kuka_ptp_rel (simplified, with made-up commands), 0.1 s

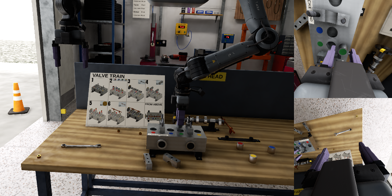R joints -46 114 6 128 -46 -10 135, 294 -397 369, 0 0 -100, 0 -100 0, 94. L joints 23 22 -89 93 -51 -60 47, 168 42 117, 0 -1 -100, -100 -1 0, 46. Torso joints 716. Base. Camera 1118 -81 495, -96 -3 -28, -5 100 4

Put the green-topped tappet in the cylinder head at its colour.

L: GRIP(7.5)
